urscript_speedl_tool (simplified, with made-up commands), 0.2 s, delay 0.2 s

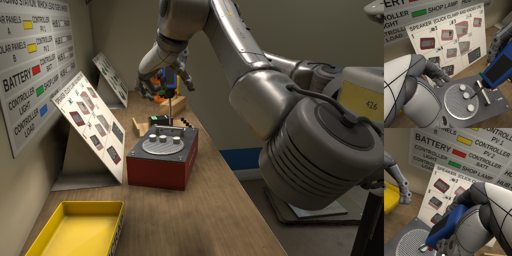R -61 133 802, 1 97 -25, -100 0 -6, 35, tips 15 26 134, 24 77 135, 7 78 135, -12 77 131. L -52 159 673, 33 80 51, 95 -28 -18, 91, tips 10 3 134, 26 -105 135, 7 -105 135, -11 -44 71. Base. Camera 1271, 1 36 93, 100 -2 0

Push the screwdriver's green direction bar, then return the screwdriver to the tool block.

right: speedl(in_tool([0.000, 0.000, 0.000, 0.00, 0.00, 0.00]), a=5)
right: rq_move(204)
right: set_thumb([0.000, 0.000, 0.000])
right: set_index([0.000, 0.000, 0.000])
right: set_middle([0.000, 0.000, 0.000])
right: set_ring([0.000, 0.000, 0.000])
left: speedl(in_tool([0.124, -0.039, 0.128, -0.01, 0.07, -0.05]), a=5)
left: rq_move(0)
left: set_thumb([-0.001, 0.011, -0.005])
left: set_index([0.000, -0.013, -0.005])
left: set_middle([0.000, -0.017, 0.000])
left: set_ring([0.000, 0.000, 0.000])
set_base([0.000, 0.000, 0.00])
